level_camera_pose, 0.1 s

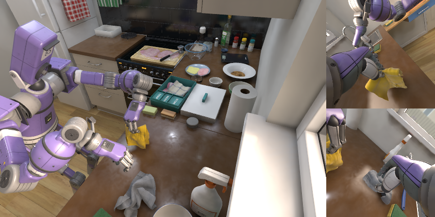R -186 621 396, 9 100 -2, 98 -9 -20, 29, tips 15 25 125, 21 69 125, 4 69 125, -13 69 122. L -167 622 568, -3 99 -14, 35 14 93, 0, tips 12 -38 125, 21 -50 126, 3 -50 126, -12 -47 121. Base. Camera 754, -3 66 75, 100 5 0
R454655349509600498598491480029t500500500i500500500m500500500r500500500 L458655392497599486535514593000t500500500i500500500m500500500r500500500 B500500500

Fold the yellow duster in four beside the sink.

Rt500499500i500501500m500501501 Lt508459478i497524488m502513492
